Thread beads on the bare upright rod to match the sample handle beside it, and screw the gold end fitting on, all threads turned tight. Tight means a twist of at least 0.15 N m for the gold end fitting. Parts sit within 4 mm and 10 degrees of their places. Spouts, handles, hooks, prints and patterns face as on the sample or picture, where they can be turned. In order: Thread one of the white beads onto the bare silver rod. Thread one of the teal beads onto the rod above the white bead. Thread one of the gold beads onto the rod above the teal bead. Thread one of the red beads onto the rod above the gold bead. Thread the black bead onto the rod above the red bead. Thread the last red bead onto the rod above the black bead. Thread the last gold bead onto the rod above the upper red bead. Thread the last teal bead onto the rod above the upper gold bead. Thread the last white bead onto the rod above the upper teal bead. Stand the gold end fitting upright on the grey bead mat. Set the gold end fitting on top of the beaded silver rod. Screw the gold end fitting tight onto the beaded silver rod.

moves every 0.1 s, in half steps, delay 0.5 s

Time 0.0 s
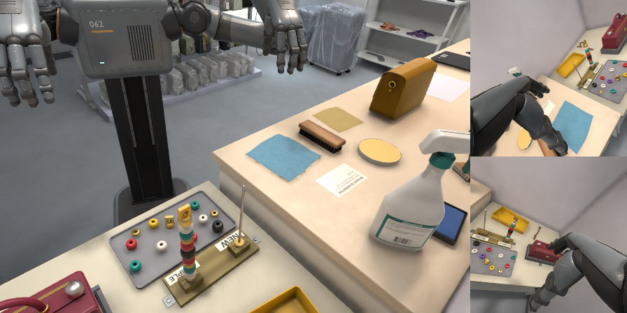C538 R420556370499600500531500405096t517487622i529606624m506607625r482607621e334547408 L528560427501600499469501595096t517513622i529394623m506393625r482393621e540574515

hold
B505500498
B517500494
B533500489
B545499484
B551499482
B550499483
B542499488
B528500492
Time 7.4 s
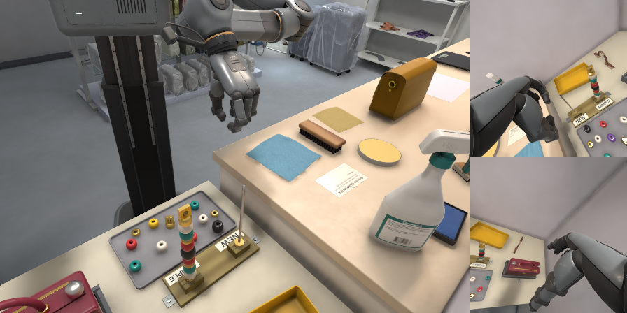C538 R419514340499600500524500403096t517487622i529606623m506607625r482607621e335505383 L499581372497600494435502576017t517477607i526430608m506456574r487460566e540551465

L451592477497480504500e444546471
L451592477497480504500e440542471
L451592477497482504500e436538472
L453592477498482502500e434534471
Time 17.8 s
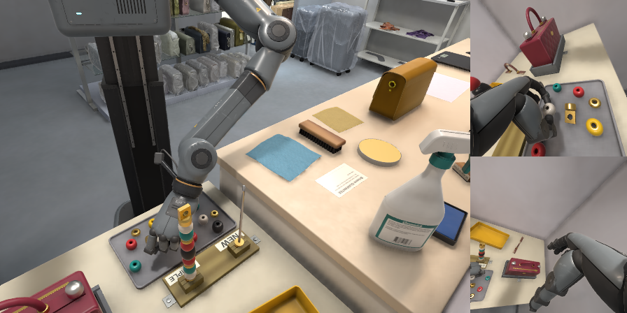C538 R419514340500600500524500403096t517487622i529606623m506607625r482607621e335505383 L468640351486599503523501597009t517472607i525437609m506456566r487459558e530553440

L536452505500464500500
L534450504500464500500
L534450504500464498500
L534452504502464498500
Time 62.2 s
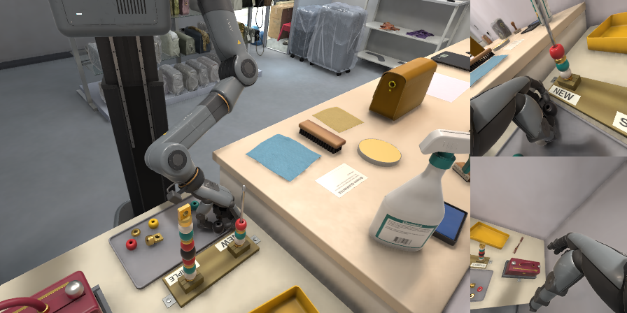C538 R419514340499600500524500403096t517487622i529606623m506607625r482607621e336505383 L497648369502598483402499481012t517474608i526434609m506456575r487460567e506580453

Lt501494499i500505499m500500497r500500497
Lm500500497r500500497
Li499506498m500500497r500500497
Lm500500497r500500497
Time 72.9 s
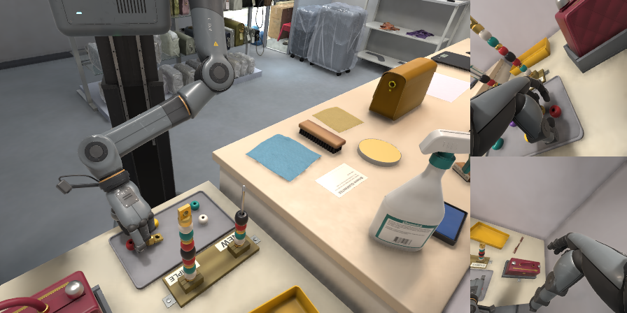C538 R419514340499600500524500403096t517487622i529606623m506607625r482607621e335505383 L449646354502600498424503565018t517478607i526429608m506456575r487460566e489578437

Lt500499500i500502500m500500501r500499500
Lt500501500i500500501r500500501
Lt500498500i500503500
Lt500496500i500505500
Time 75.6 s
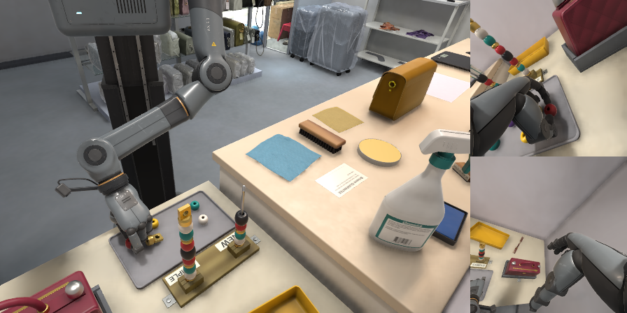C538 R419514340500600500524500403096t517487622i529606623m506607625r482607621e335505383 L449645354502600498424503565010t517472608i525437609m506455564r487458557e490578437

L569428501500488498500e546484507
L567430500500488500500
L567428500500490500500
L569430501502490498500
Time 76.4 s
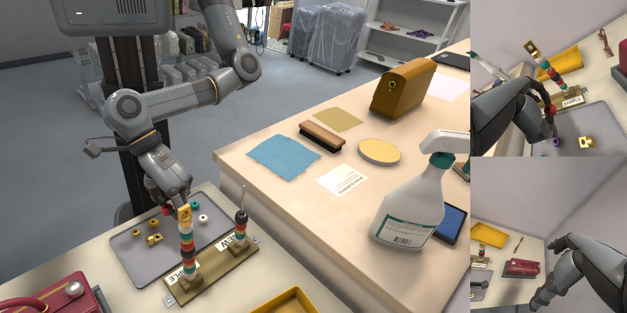C538 R419514340500600500524500403096t517487622i529606623m506607625r482607621e335505383 L476614355502600497415503553010t517472608i525437609m506455563r487458557e510573442

L585468502500490498500e532482516
L577480502500490500500e529484518
L555490502500494500500
L533496500500496500500
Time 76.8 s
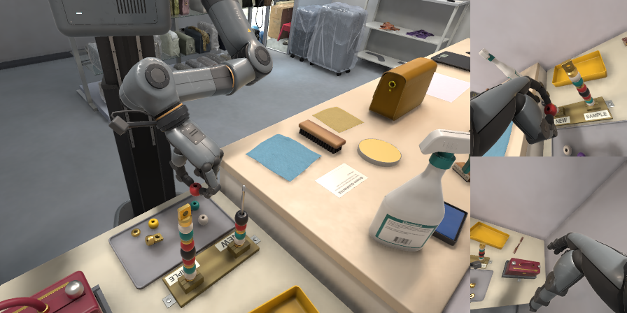C538 R419514340500600500524500403096t517487622i529606623m506607625r482607621e335505383 L494598355502600498411503545010t517472608i525437609m506455563r487458557e518569443

L514500501
hold
L500500500
hold
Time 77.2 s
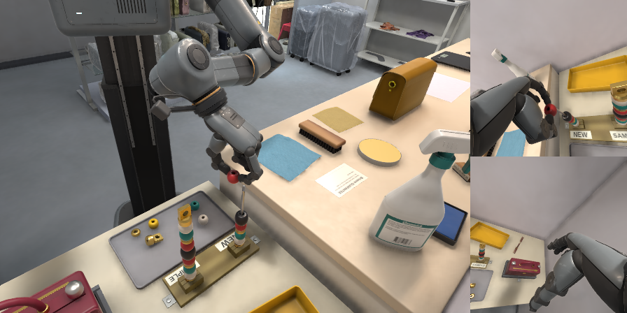C538 R419514340499600500524500403096t517487622i529606623m506607625r482607621e335505383 L509593356502600498408502539010t517472608i525437609m506455563r487458557e524565447

hold
L497506495
L492512488
L494514491
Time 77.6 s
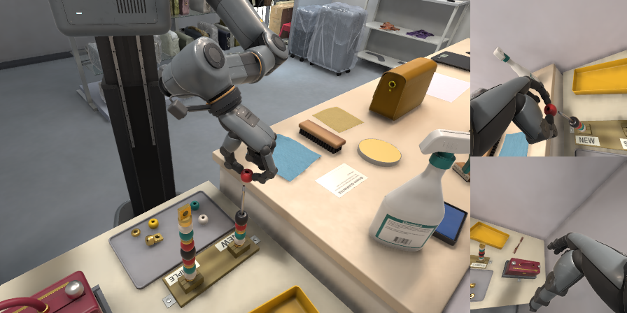C538 R419514340499600500524500403096t517487622i529606623m506607625r482607621e335505383 L512593356502600498408502538010t517472608i525437609m506455563r487458557e524565447

L497514495
L500516500
L500516502
L500522502
L500530500
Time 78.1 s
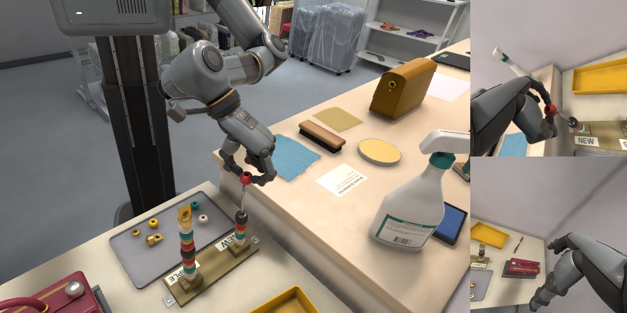C538 R419514340499600500524500403096t517487622i529606623m506607625r482607621e335505383 L511594354502600499408503538010t517472608i525437609m506455563r487458557e523565446

L500542500496500501500
L500552502491500504500
L500556502491500504500
L502554502493500503500e501508516
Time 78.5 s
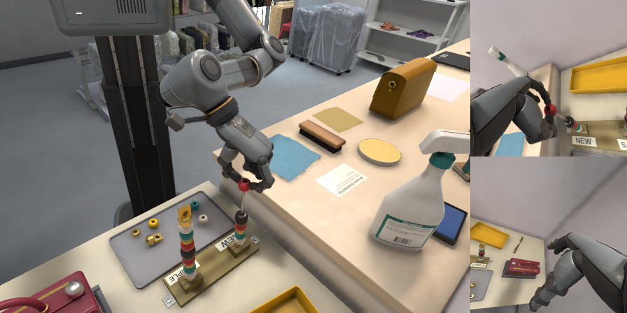C538 R419514340499600500524500403096t517487622i529606623m506607625r482607621e335505383 L511598354502600499408503538010t517472608i525437609m506455563r487458557e523566447

L502540502
L502522500
L498510500
L498502500
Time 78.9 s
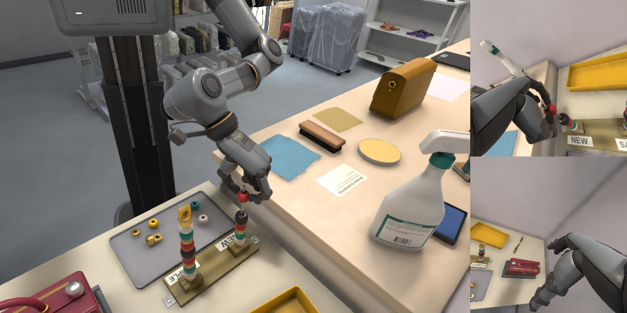C538 R419514340499600500524500403096t517487622i529606623m506607625r482607621e335505383 L511608354500600495408502538010t517472608i525437609m506455563r487458557e522569451

hold
hold
Lt500496498i500505498r500499500
Lt500499499i500502499r500499500
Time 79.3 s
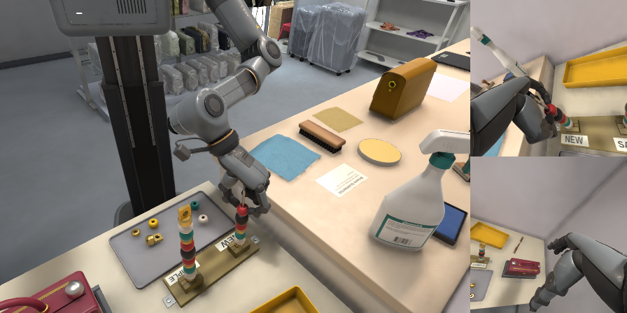C538 R419514340499600500524500403096t517487622i529606623m506607625r482607621e335505383 L511615354500600493408502538010t517472608i525437609m506455563r487458557e522570452

Lt500501500i500499500r500501500
Lt500502500r500501500
Lt500503500i500498500
Lt500503500i500497500
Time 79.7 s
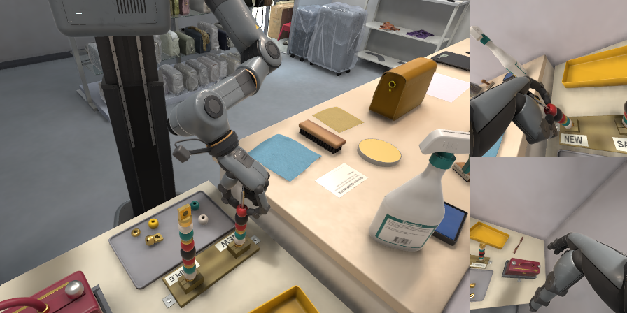C538 R419514340499600500524500403096t517487622i529606623m506607625r482607621e335505383 L511615354500600493408502538010t517472608i525437609m506455563r486458557e522570452

Lt500505500i500494500m500500502r500500502
Lt500503500m500501506r500501505
Lm500500506r500501505
Lm500500506r500501506
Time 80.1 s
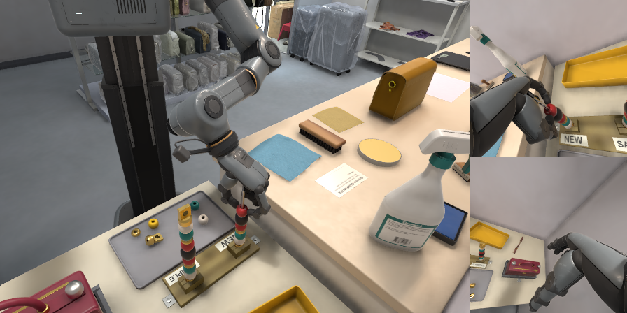C538 R419514340499600500524500403096t517487622i529606623m506607625r482607621e335505383 L511615354500600493408502538012t517474607i526435609m506455563r487458557e522570452

Lm500500505r500501505
Lm500501505
L502500502r500500502
L502496509500504500500
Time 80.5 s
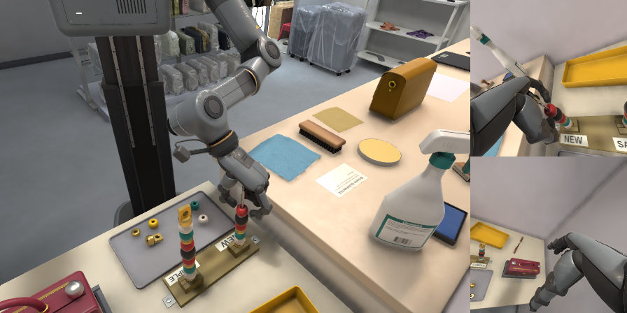C538 R419514340499600500524500403096t517487622i529606623m506607625r482607621e335505383 L511615354500600493408502538019t517478607i526430609m506456568r487459561e522570452

L501492516500510500500
L502488533500518500500
L499486547500524500500
L482494554500530500500
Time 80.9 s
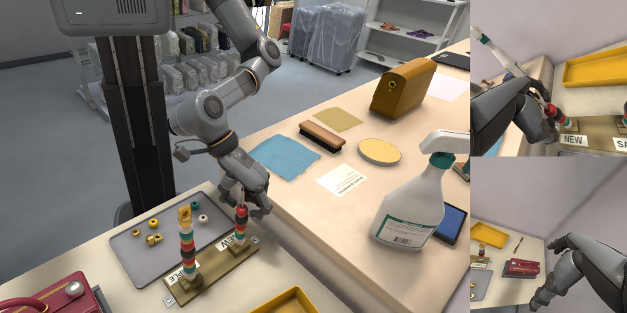C538 R419514340499600500524500403096t517487622i529606623m506607625r482607621e335505383 L511615354500600493408502538019t517478607i526430609m506456574r487460566e522570452

L460506550500534500500
L447520535500536498500e514492531
L439530521500536498500e507496516
L436534514502534498500e500500508
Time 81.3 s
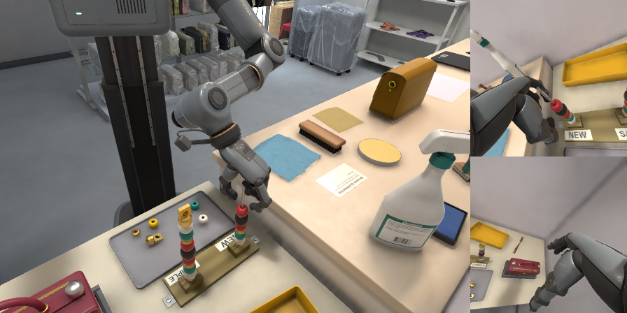C538 R419514340500600500524500403096t517487622i529606623m506607625r482607621e335505383 L511613361499600493413503549019t517478607i526430609m506457575r487460566e527569460

L437534513502534500500
L437532509500536500500
L436534504500536500500
L435532500500534500500
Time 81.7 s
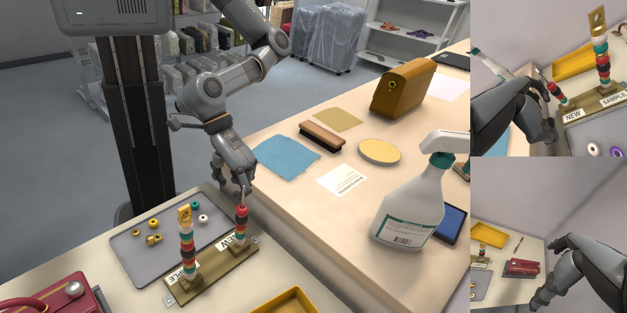C538 R419514340499600500524500403096t517487622i529606623m506607625r482607621e335505383 L500617369499600493429504571019t517478607i526429609m506457575r487460566e530567468

L436534496500534500500
L436534492500536498500e490506476
L437532488500536498500e489504470
L435532486500536500500e484506468
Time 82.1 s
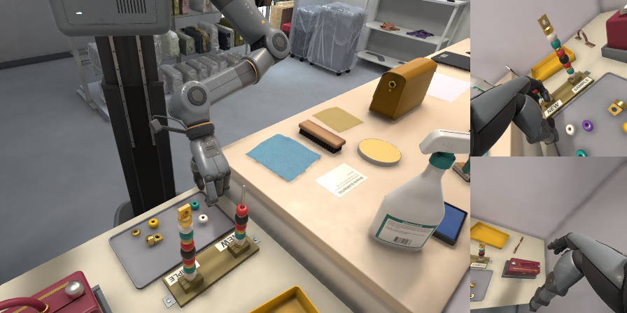C538 R419514340499600500524500403096t517487622i529606623m506607625r482607621e335505383 L486624370498600495451504587019t517478607i526429609m506457575r487460566e528568468

L436532484500534500500e482506468
L436532484500534500500
L438532484500536500500
L444530485500532500500
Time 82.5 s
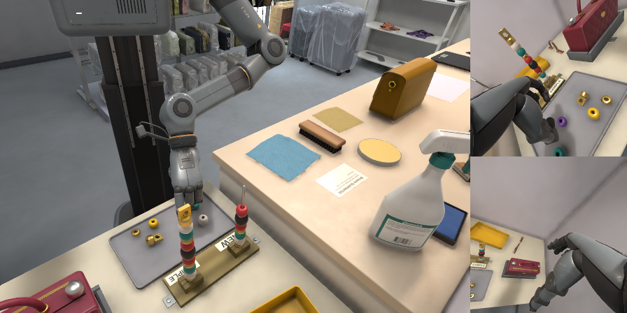C538 R419514340499600500524500403096t517487622i529606623m506607625r482607621e335505383 L472632369499600496475504597019t517478607i526430609m506457575r487460566e526570463

L450526486500528500500
L463518491500520500500
L478510496500512500500
hold
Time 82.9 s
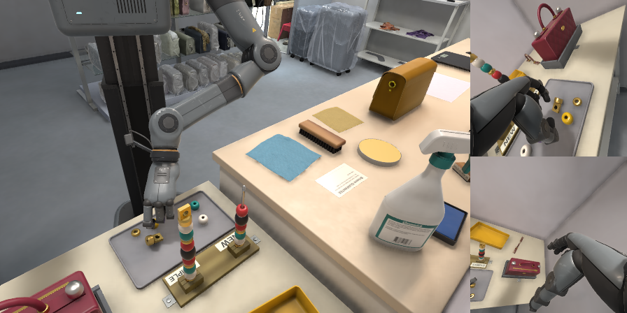C538 R419514340499600500524500403096t517487622i529606623m506607625r482607621e335505383 L457640364499600497505503600019t517478607i526429609m506457575r487460566e521572455

L498502500
hold
hold
hold
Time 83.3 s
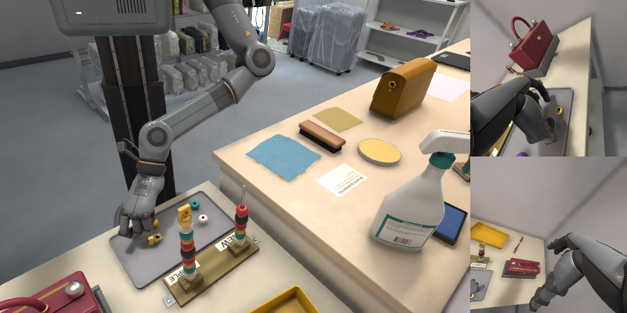C538 R419514340499600500524500403096t517487622i529606623m506607625r482607621e335505383 L450643363499600497518503598019t517478607i526430609m506457575r487460566e517572450

L496506501i500501500
L492514500t501497500i500503499m500500499r500500499
L490520498t500498500i500502500m500500501r500500501
L494522499498500500500i500501500m500499500r500500501
L496520499t500497499i500503499m500500499r500500499e493504497
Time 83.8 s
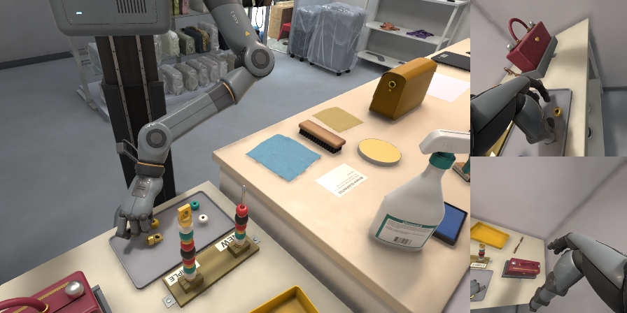C538 R419514340499600500524500403096t517487622i529606623m506607625r482607621e335505383 L450644362499600497518503598019t517478607i526430609m506457575r487460566e517573449

L498516500t500501500i500501500m500499500r500500499
L500508498t500498500i500502500m500500499
Lt500500501i500499501m500500501r500500501
hold
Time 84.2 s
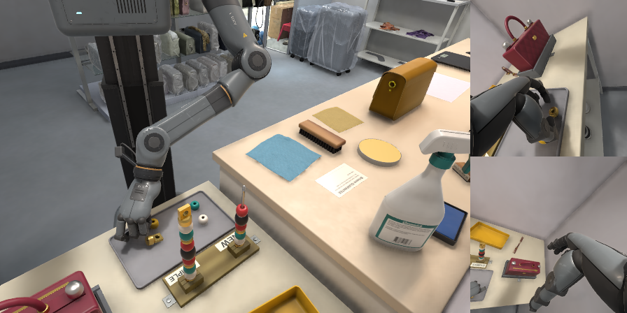C538 R419514340499600500524500403096t517487622i529606623m506607625r482607621e335505383 L448648362499600497518503598016t517476607i526432609m506456575r487460567e514574449

hold
L502502500t500497500i500503500
L504502499t500495500i499505500
Li499505500
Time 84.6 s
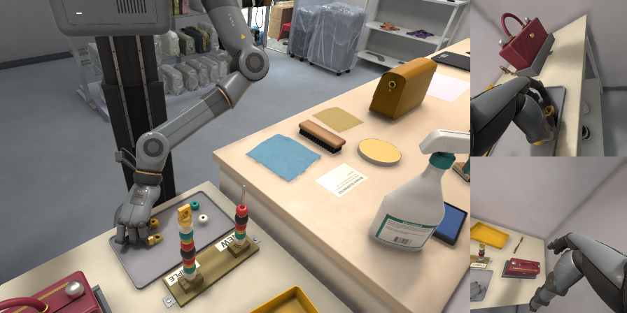C538 R419514340499600500524500403096t517487622i529606623m506607625r482607621e335505383 L448650362499600497518504598014t517475608i526433609m506456575r487460567e513575449

Li499505500
Lt500499500i500503500
Lt501501499i500502499m500500499r500500499
Lt501498498i500503498m500500497r500500497
Li500502498
Lt500496499i500503499m500500497r500500497
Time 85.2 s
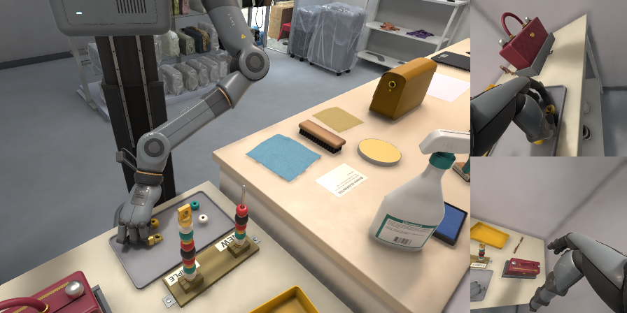C538 R419514340499600500524500403096t517487622i529606623m506607625r482607621e335505383 L448650362499600497518503598008t517471608i525437609m506456575r487460567e513575449

L500498500t500496499i500504499m500500497r500500497
L500488500i499505498m500500497r500500497
L502474500t501494498i500506497m500500497r500500497
L517454497502492500500i500507497m500500497r500500497
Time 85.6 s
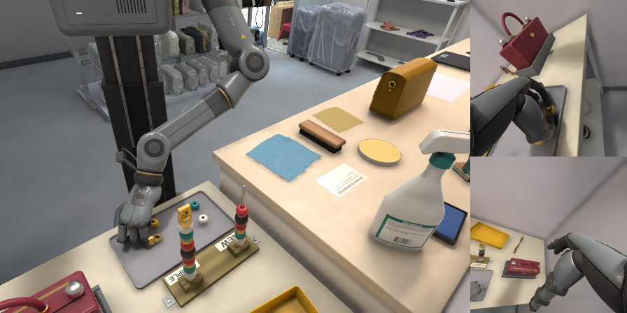C538 R419514340499600500524500403096t517487622i529606623m506607625r482607621e335505383 L448650362499600497518504598008t518472607i525439609m506456573r487460565e513575449

L534438494502482500500
L552430493500474498500m500500497r500499498
L564428494500468498500
L569428493500464500500e532478512
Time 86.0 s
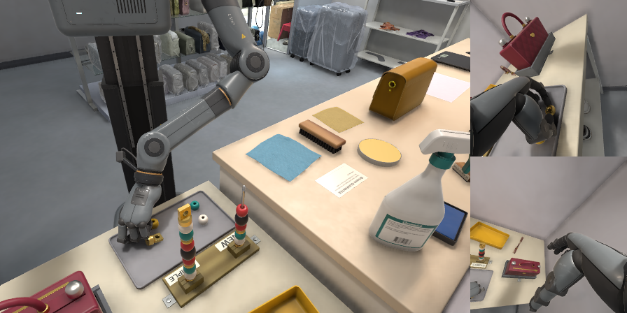C538 R419514340499600500524500403096t517487622i529606623m506607625r482607621e335505383 L448648362499600497518504598007t517471608i525439609m506456569r487460561e515574449

L569428491500464500500t501493497m500499498r500499499
L569426489500464498500
L569426491502464498500
L569428491502464498500
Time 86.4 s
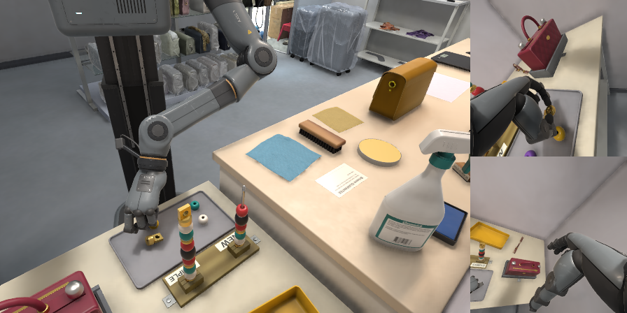C538 R419514340500600500524500403096t517487622i529606623m506607625r482607621e335505383 L457635361499600497503503600007t517471608i525439609m506456566r487459558e521570452

L569428491500464498500
L573430491500464500500e519478497
L575434492500464500500e519476495
L579442488500464498500
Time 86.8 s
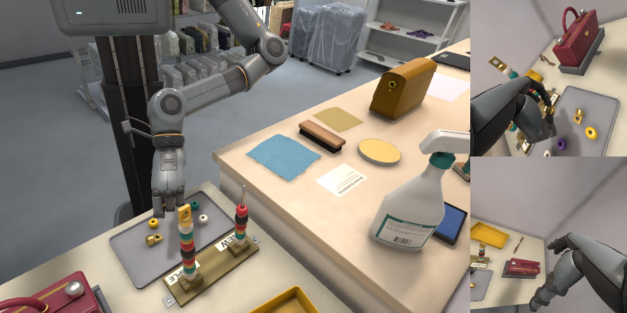C538 R419514340500600500524500403096t517487622i529606623m506607625r482607621e335505383 L474617359500600497473503596007t517471608i525439609m506455563r487458557e527566454

L584452487500466498500
L584468487500468498500
L577480490500472498500
L556490494500478500500
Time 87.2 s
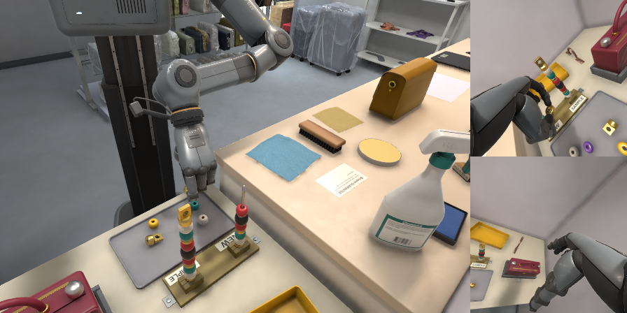C538 R419514340500600500524500403096t517487622i529606623m506607625r482607621e335505383 L488603358500600497451503587007t517471608i525439609m506455563r487458557e531562454

L535496496500486500500
L516500499
hold
L498500500500500498500
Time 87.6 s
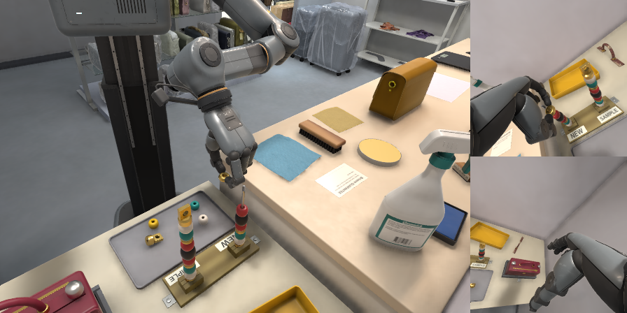C538 R419514340500600500524500403096t517487622i529606623m506607625r482607621e335505383 L506594355502600497430503572007t517471608i525439609m506455563r487458557e533559454

hold
hold
hold
L494506497e501496494
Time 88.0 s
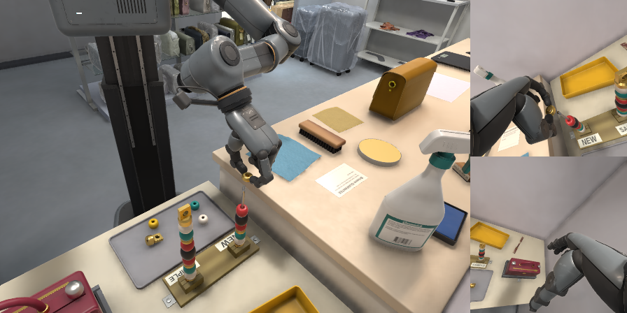C538 R419514340499600500524500403096t517487622i529606623m506607625r482607621e335505383 L513593355501600497424503565007t517471608i525439609m506455563r487458557e533559454

L489512492
L493516493
L496516497
L498516502
